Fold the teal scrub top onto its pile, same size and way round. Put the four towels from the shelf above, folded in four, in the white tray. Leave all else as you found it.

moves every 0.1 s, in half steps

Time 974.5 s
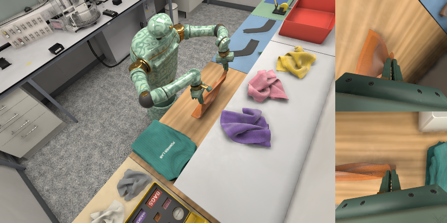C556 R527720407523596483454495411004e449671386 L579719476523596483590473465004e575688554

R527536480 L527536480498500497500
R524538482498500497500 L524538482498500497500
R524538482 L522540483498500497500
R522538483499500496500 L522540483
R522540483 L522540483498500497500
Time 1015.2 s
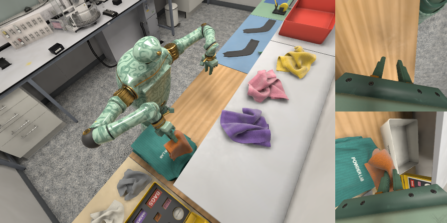C556 R483699335546581465565442451010e391664330 L545717473500600501446500584032e546678544

B506492500
B506492500
B507492500
B506492500
B506493500
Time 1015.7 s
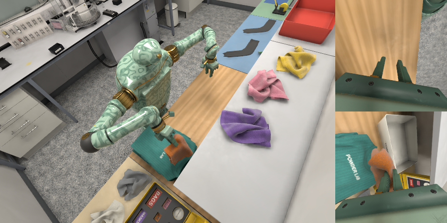C556 R483699330546581465565442451010e391664325 L545717467500600501446500584032e546678538

B505494500
B504494499
B504495499
B504495500
B503496500
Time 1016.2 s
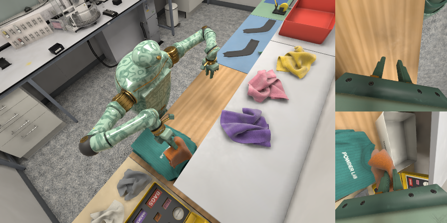C556 R483699326546581464565442451010e391664321 L546717464500600501446500584032e546678534

B502497500
hold
B501499500
hold
hold
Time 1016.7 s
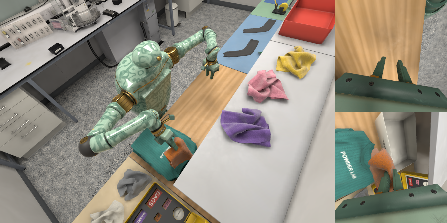C556 R483699325546581464565442451010e391664320 L546717463500600501446500584032e546678533

B501499500
B501498500
B502498500
B502498500
B502497500
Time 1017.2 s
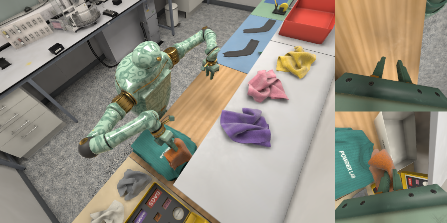C556 R483699324546581464565442451010e391664319 L546717462500600501446500584032e547678532

B502496500
B503496500
B503496500
B503496500
B503496500
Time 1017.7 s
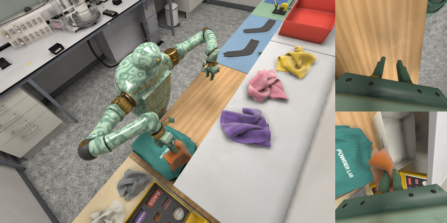C556 R483699321546581464565442451010e391664316 L546717459500600501446500584032e546678530

B504496500
B504496500
B503496500
B503496500
B503496500
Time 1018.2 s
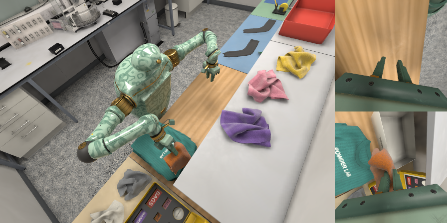C556 R483698319546581464565442451010e391664314 L546717456500600500446500584032e546678527

B502497500
B502497500
hold
B502498500
hold
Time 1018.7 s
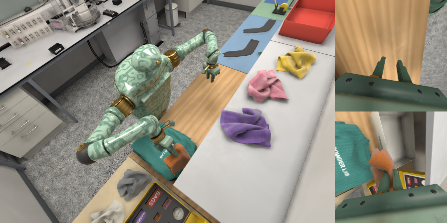C556 R483698317546581464565442451010e391664312 L546717455500600500446500584032e547678525

hold
hold
hold
hold
hold
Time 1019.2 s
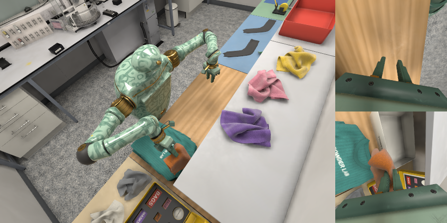C556 R483699317546581464565442451010e391664312 L546717455500600501446500584032e547678525

hold
hold
hold
hold
hold
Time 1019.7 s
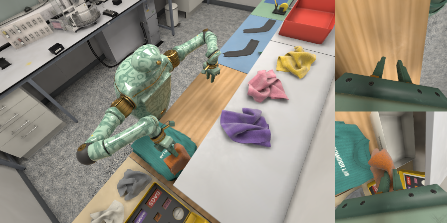C556 R483699317546581464565442451010e391664312 L546717455500600501446500584032e547678525

hold
hold
hold
hold
hold
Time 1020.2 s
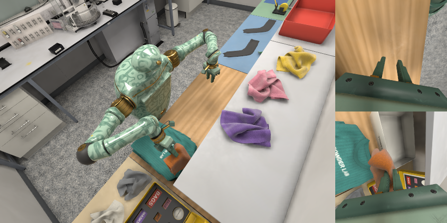C556 R483699317546581464565442451010e391664312 L546717455500600501446500584032e547678525

hold
hold
hold
hold
hold
hold
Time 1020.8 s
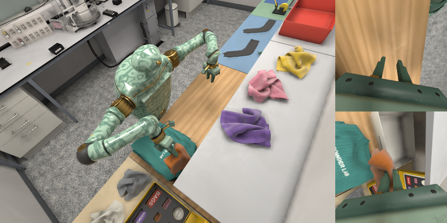C556 R483699317546581464565442451010e391664312 L546717455500600501446500584032e547678525

R498498501
R498496501e500504500 L500506500e503512498
Re502512499 L500518500e505526496
Re505518496 L500528500e508536497
Re505520496 L500530500e508538497
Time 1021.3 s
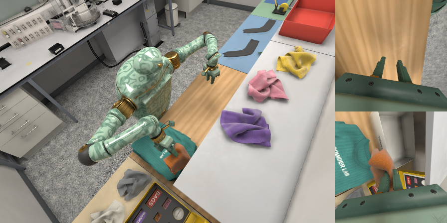C556 R483698317546581465565442451010e391666311 L546721454500600501446500584032e547682524

R500498500e506520498 L498526501e506536498
R500500500e506518498 L498520501e505532496
R500500500
R498498501 L498502501
L497500502
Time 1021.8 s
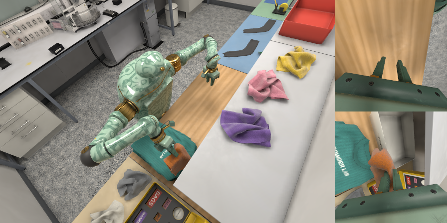C556 R483698317546581464565442451010e392669311 L546725454501600500446500584032e549689524

L498504501
Re502506499 L500506500e502506499
L500506500e503512498
L500508500
Re502504499 L500508500e503508500
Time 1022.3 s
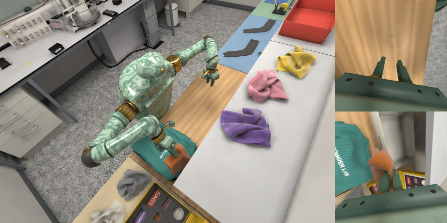C556 R483698317546581464565442451010e393671311 L546727454500600501446500584032e549690524

Re502506499 L498508501e501510502
Re502508499 L498508501e503512500
L500508500e503514500
L498508501
Re502506499 L498508501e500508500
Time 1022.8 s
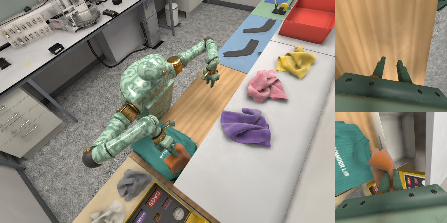C556 R483699317546581465565442451010e393672310 L546729454500600501446500584032e549693524

L498508501e502508499
L500506500e502506499
L500504500e502506499
hold
hold
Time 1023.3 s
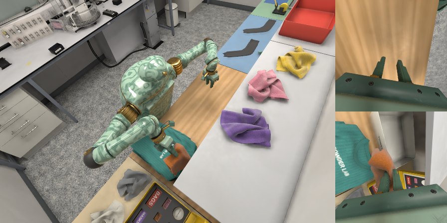C556 R483698317546581464565442451010e394674310 L546730454500600501446500584032e550695524

hold
hold
hold
hold
hold
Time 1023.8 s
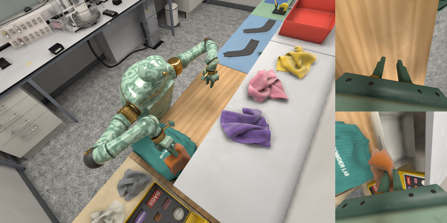C556 R483698317546581465565442451010e394674310 L546730454500600501446500584032e550695524

hold
hold
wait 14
R514504489495498494500
R529510478490498487500
R537512473488498484500
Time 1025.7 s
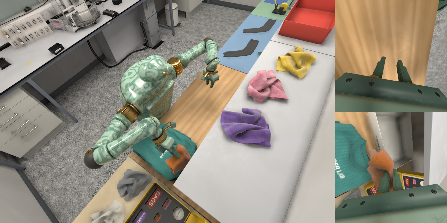C556 R486700315549578462563438453010e394675309 L546730455500600501446500584032e550695524

R538512474487498482500
R536510475487500482500
R534512475487500482500
R530518477488498484500
R526526481490498487500
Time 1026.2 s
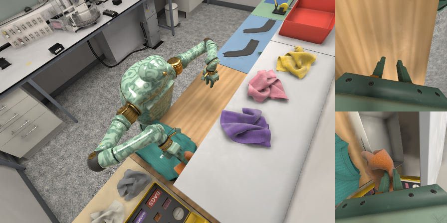C556 R495703308559567455554426460010e396679308 L546730455500600501446500584032e550695524

R524530482492500489500
R524530482490500487500
R524530482490500487500
R524530482492500489500e506512495
R524530482492500489500
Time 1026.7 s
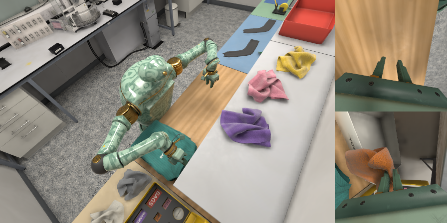C556 R503712303566557450546418466010e398684306 L546730454500600501446500584032e550695524

R524528482492500489500
R526526481493500490500
R529522478495500494500
R530518477
R530514477
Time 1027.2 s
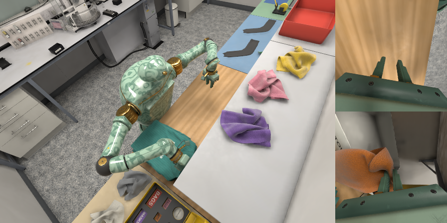C556 R510719297569551448541414470010e403687305 L546730454500600501446500584032e550695524

R532514476
R532516476
R533516478
R532516476
R532514476e529504498
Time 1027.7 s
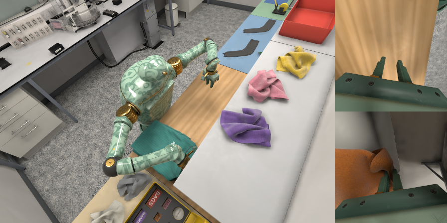C556 R519724290569551448541414470010e411689304 L546730454500600501446500584032e550695524

R532516476e530500500
R530516477
R529516478500500500500
R529522478502500503500
R529524478505500506500
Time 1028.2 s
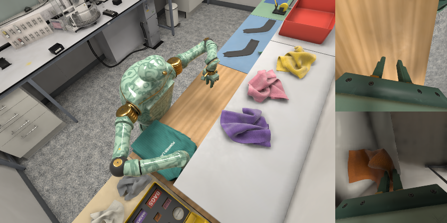C556 R527729284568552448542415469010e419690304 L546730454500600501446500584032e550695524

R527524480505500506500
R526526481505500506500
R526526481506500508500
R524524482506500508500
R514516489
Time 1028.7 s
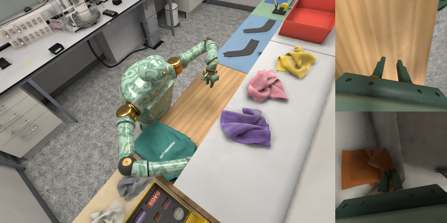C556 R534735279564559451548419465010e428691305 L546730454500600501446500584032e550695524

R505504496
hold
hold
hold
hold
R492486506499500496500
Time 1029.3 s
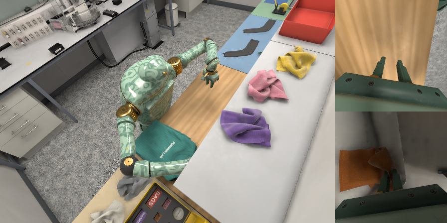C556 R535737278564560452548420465010e429691305 L546730454500600501446500584032e550695524

R484472512496500491500
R481464514493500490500
R482464513493500490500
R482466513493500490500
R482466513492500489500
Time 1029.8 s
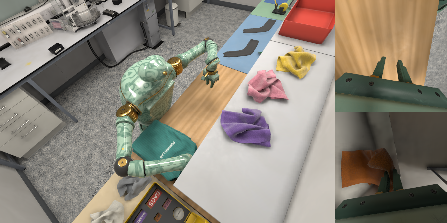C556 R532730281568553449542415468010e422690304 L546730455500600501446500584032e550695524

R479468516493500490500
R478472517495500494500
R474478519
R473482520e476488501
R471482522499500498500
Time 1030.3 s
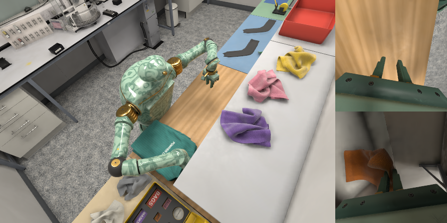C556 R526723285570547447538412472010e415689304 L546730454500600501446500584032e549694524

R471480522498500497500
R471484522
R473486520
R471490522500500500500
R470496523501500502500
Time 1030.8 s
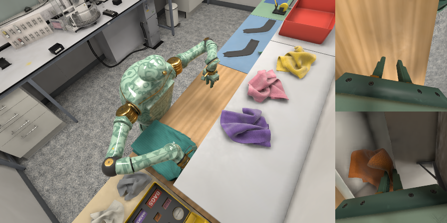C556 R518719292571546447537411472010e409688304 L546730454500600501446500584032e549694524

R467498522
R468498524501500502500
R468498524501500502500
R471498522501500502500
R481498512
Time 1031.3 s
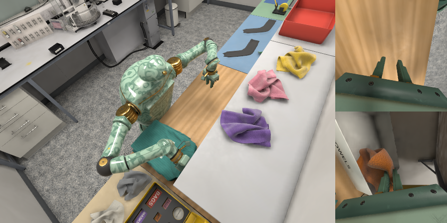C556 R510719297570549447539413471010e402688305 L546730454500600501446500584032e549694524

R494498505
hold
hold
R500498500499500498500
hold
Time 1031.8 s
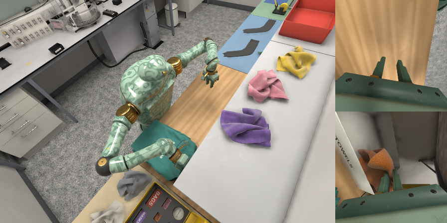C556 R509719298570549447539413471010e402688305 L546730454500600501446500584032e549694524

hold
R498498501
hold
hold
hold
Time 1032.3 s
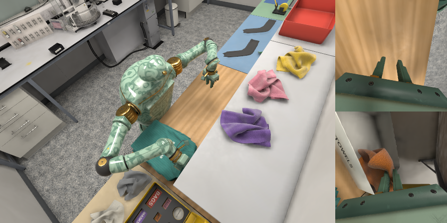C556 R509719298570549447539413471010e402688305 L546730454500600501446500584032e549694524

hold
hold
hold
hold
hold
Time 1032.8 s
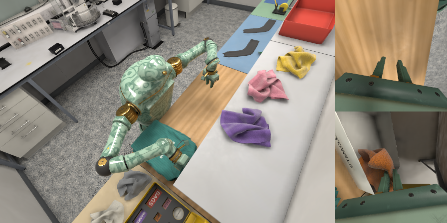C556 R509719298570549447539413471010e402688305 L546730454500600501446500584032e549694524

hold
hold
hold
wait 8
R500498500499500498500
hold
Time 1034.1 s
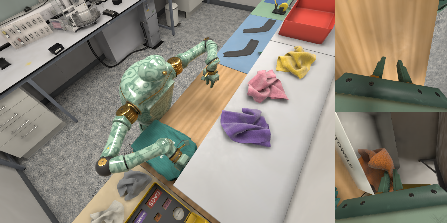C556 R509719298570549447539413471010e402688305 L546730454500600501446500584032e549694524

hold
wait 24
R486500511501500502500
R474500519504500505500
R468498524504500505500
R470502523505500506500
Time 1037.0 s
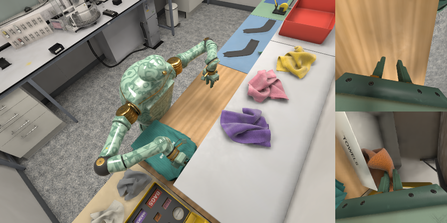C556 R504719301568552448541414469010e399688305 L546730454500600501446500584032e549694524

R479512516505500506500e492494503
R490522507505500506500
R500528500504500505500
R508528494504500505500
R516520488
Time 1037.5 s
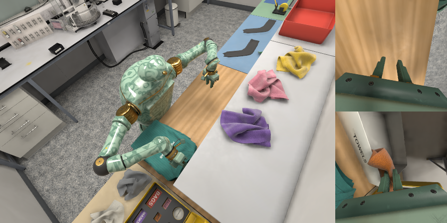C556 R503725303566557450545418466010e399688305 L546730454500600501446500584032e549694524

R522512483502500503500
R526510481
R527510480
R527508480501500502500
R526508481
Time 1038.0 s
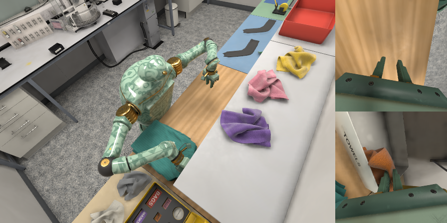C556 R509728298565558451547419465010e405688304 L546730454500600501446500584032e549694524

R527510482502500503500
R526512481
R526512481502500503500
R526512481e527494500
R527510482502500503500
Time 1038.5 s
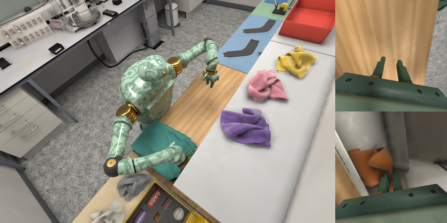C556 R517731292563561452549421464010e412688304 L546730454500600501446500584032e550695524

R526510481502500503500
R524512482502500503500
R524514482502500503500
R524516482502500503500
R522518483504500505500
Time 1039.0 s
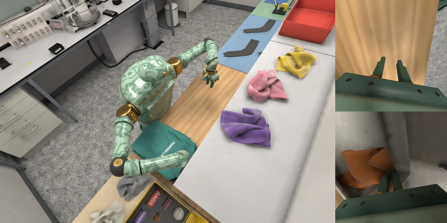C556 R524735287561564453551423462010e419689304 L546730454500600501446500584032e550695524

R521520484504500505500
R522518483504500505500
R522520483504500505500
R524520485504500505500
R522518483502500503500
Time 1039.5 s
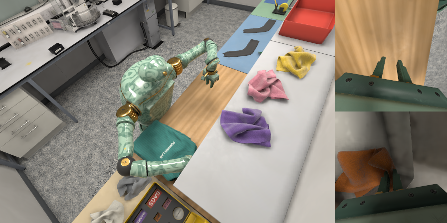C556 R530741282559568455554426460010e427691305 L546730454500600501446500584032e550695524

R522518483504500505500
R521520484505500506500
R519522486506500508500
R519522486507500510500
R519524486508500511500
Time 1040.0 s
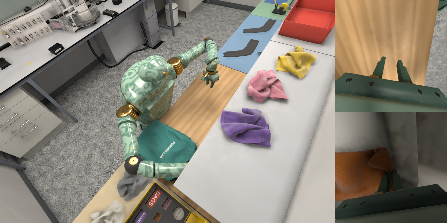C556 R536747278554573459558432456010e435693307 L546730454500600501446500584032e550695524

R519522486508500511500
R519524486508500511500
R518526487510500513500
R516528488511500514500
R516528488511500514500
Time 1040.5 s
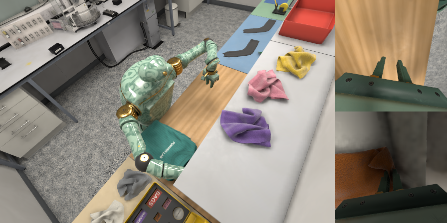C556 R541753274547581464565441452010e447696311 L546730454500600501446500584032e550695524

R514526489511500514500
R508514494507500510500
R502504499
hold
hold
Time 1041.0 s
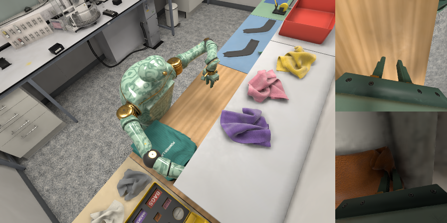C556 R543757272540586470569450448010e454699315 L546730455500600501446500584032e550695524

hold
R498500501
hold
R498500501501500502520
R498498501
R498496501
R500496500
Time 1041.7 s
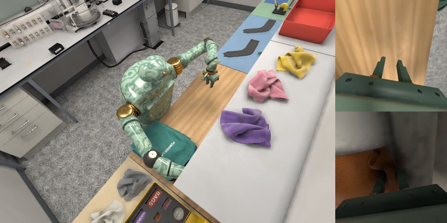C556 R543757272540587470570450448030e454699315 L546730455500600501446500584032e550695524

R503494498
R506490495499500498500
R505484496498500497500
R502476499496500495500
R496470501493500490500
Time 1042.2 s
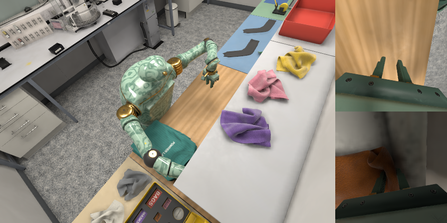C556 R544755272541586469569449449030e454697315 L546730454500600501446500584032e550695524

R488466507488500484500
R481462512484500479500
R479460516483500478500
R477460520484500479500
R472462523487500482500
